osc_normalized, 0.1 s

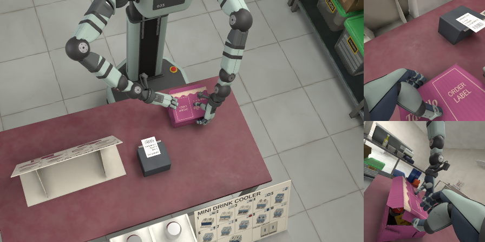R 452 -89 112, -5 45 -89, 60 73 33, 30, tips 13 19 104, 18 61 105, 4 61 105, -11 61 102. L 520 18 71, -52 -40 -76, -83 5 55, 65, tips 13 0 104, 18 -78 105, 3 -77 105, -11 -78 102. Base. Camera 1289 -553 1876, -37 24 -90, 35 93 11

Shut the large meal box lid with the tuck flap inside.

[-0.092, -0.012, 0.067, -0.062, -0.023, 0.031, 0.36, 0.000, 0.000, 0.000, 0.000, 0.000, 0.000, 0.000, -0.013, -0.005, 0.000, -0.007, 0.000, -0.002, -0.002, 0.001, 0.000, 0.000, 0.000, -0.60, 0.000, 0.000, 0.000, 0.000, 0.000, 0.000, 0.000, 0.000, 0.000, 0.000, 0.000, 0.000, 0.000, 0.000, 0.000]
